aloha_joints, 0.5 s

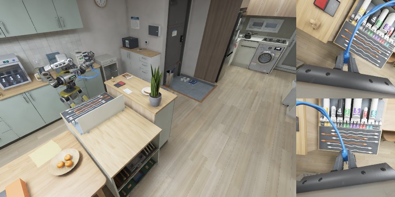R joints 152 24 -115 85 -48 93 52, 416 -114 416, 26 0 -97, 0 -100 0, 13. L joints 148 27 -109 87 -53 96 55, 414 119 415, 26 0 -97, 0 -100 0, 13. Torso joints 347. Base. Camera 1779 -1047 1151, -34 73 -60, 91 42 0
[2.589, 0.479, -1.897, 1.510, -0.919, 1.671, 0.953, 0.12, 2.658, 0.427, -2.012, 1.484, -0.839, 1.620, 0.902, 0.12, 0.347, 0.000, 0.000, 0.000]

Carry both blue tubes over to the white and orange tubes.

[2.590, 0.480, -1.897, 1.511, -0.919, 1.671, 0.953, 0.00, 2.659, 0.427, -2.012, 1.484, -0.839, 1.620, 0.902, 0.00, 0.347, 0.005, 0.000, -0.048]
